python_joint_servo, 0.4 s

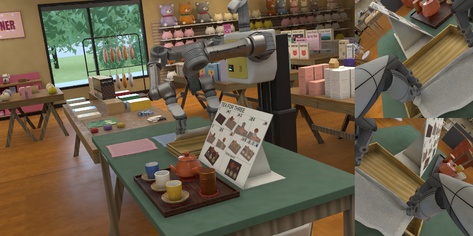R joints 87 28 -106 83 -62 31 140, 525 83 105, 0 -13 -99, -7 99 -13, 0, tips 16 38 136, 25 54 136, 9 55 135, -11 52 132. L joints 88 23 -106 119 -97 88 21, 340 83 105, 0 -14 -99, -7 -99 14, 0, tips 17 -42 134, 27 -54 136, 7 -50 135, -11 -51 131. Torso joints 790. Base. Camera 1190 1855 593, -34 -92 -21, -92 37 -11
right.servo_j([1.520, 0.481, -1.856, 1.443, -1.085, 0.549, 2.436])
right.gripper.move(0.000)
right.move_thumb(0.016, 0.038, 0.136)
right.move_index(0.025, 0.054, 0.136)
right.move_middle(0.009, 0.055, 0.135)
right.move_ring(-0.011, 0.052, 0.132)
left.servo_j([1.542, 0.404, -1.854, 2.078, -1.695, 1.538, 0.361])
left.gripper.move(0.000)
left.move_thumb(0.017, -0.042, 0.134)
left.move_index(0.027, -0.054, 0.136)
left.move_middle(0.007, -0.050, 0.135)
left.move_ring(-0.011, -0.051, 0.131)
torso.move(0.790)
base.move(0.000, 0.000, 0.000)

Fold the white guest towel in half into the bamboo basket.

right.servo_j([1.549, 0.355, -1.888, 1.336, -1.080, 0.578, 2.490])
right.move_thumb(0.023, 0.084, 0.111)
right.move_index(0.019, 0.030, 0.124)
right.move_middle(0.006, 0.043, 0.128)
left.servo_j([1.505, 0.516, -1.897, 2.159, -1.803, 1.471, 0.348])
left.move_thumb(0.022, -0.079, 0.114)
left.move_index(0.018, -0.030, 0.124)
left.move_middle(0.005, -0.040, 0.129)
left.move_ring(-0.011, -0.051, 0.132)
